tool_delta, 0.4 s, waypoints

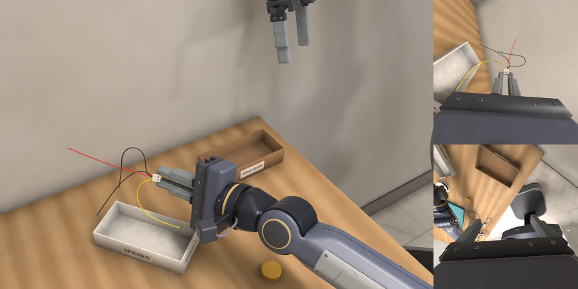R 148 411 736, 18 94 -30, 44 19 88, 110. L -79 535 520, -83 14 54, 10 -92 39, 10. Camera 1458, 1 66 75, 100 -1 0

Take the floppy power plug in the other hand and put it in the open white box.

R500500500 L470459485507491475490
